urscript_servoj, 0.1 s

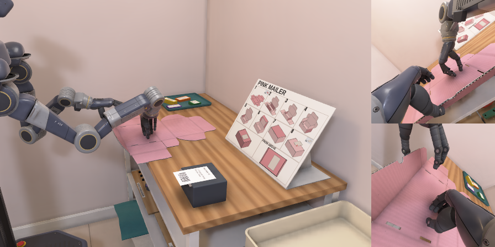R joints -5 55 -4 54 40 -99 -71, 575 -33 867, 1 -1 -100, 2 100 -1, 21, tips 15 29 124, 21 63 125, 4 65 125, -12 65 122, -28 67 109. L joints 11 4 -47 124 -31 -68 30, 464 56 926, 51 -3 -86, -86 5 -51, 76, tips 15 1 124, 21 -90 126, 4 -90 126, -13 -91 121, -27 -92 108. Torso joints 530. Base. Camera 300 -1234 1419, 33 86 -38, 93 -36 0
servoj([-0.0931, 0.9536, -0.0715, 0.9422, 0.6965, -1.7238, -1.2441]) # right
rq_move(200) # right
set_thumb([0.015, 0.029, 0.124]) # right
set_index([0.021, 0.063, 0.125]) # right
set_middle([0.004, 0.065, 0.125]) # right
set_ring([-0.012, 0.065, 0.122]) # right
set_little([-0.028, 0.067, 0.109]) # right
servoj([0.1869, 0.0724, -0.8228, 2.1676, -0.5458, -1.1878, 0.5190]) # left
rq_move(52) # left
set_thumb([0.015, 0.001, 0.124]) # left
set_index([0.021, -0.090, 0.126]) # left
set_middle([0.004, -0.090, 0.126]) # left
set_ring([-0.013, -0.091, 0.121]) # left
set_little([-0.027, -0.092, 0.108]) # left
set_torso([0.530])
set_base([0.000, 0.000, 0.0000])

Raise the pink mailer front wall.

servoj([-0.0921, 0.9394, -0.0735, 0.9274, 0.6901, -1.7075, -1.2564]) # right
rq_move(199) # right
set_thumb([0.014, 0.030, 0.124]) # right
set_index([0.021, 0.066, 0.126]) # right
set_ring([-0.012, 0.066, 0.122]) # right
servoj([0.1694, 0.2975, -0.7814, 2.0815, -0.3821, -1.3269, 0.5318]) # left
rq_move(92) # left
set_thumb([0.016, -0.007, 0.125]) # left
set_ring([-0.013, -0.091, 0.122]) # left
set_little([-0.028, -0.092, 0.108]) # left
